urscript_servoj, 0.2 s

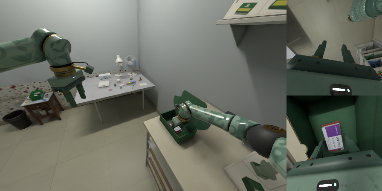R joints 78 24 -95 60 -121 73 -11, 605 -178 853, 16 8 -98, 50 -87 1, 66. L joints 124 59 -101 103 -117 124 -90, 445 322 1172, 0 1 -100, -100 1 0, 50. Torso joints 363. Base. Head 6 34. Camera 146 9 1418, 82 9 -56, 11 -99 0
servoj([1.3680, 0.4120, -1.6538, 1.0449, -2.1141, 1.2764, -0.1962]) # right
rq_move(103) # right
servoj([2.1607, 1.0382, -1.7634, 1.8017, -2.0427, 2.1656, -1.5700]) # left
rq_move(140) # left
set_torso([0.363])
set_base([0.000, 0.000, 0.0000])
set_head([0.1064, 0.5922])

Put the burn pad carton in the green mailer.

servoj([1.4213, 0.4395, -1.6594, 1.1106, -2.1136, 1.3284, -0.1835]) # right
servoj([2.1615, 1.0391, -1.7631, 1.8036, -2.0427, 2.1660, -1.5692]) # left
set_base([0.000, 0.000, 0.0001])
